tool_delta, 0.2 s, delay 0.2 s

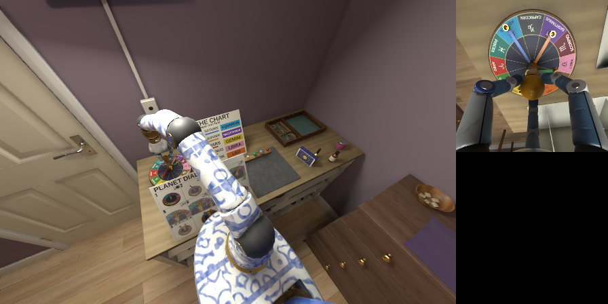R -353 670 525, 0 100 0, 96 0 -28, 37, tips 0 -26 146, 25 12 147, -20 15 146. Base. Camera 808, 0 76 65, 100 0 0

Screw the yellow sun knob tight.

R499499500500500500508t500495500i504503500m495502500 B500500500
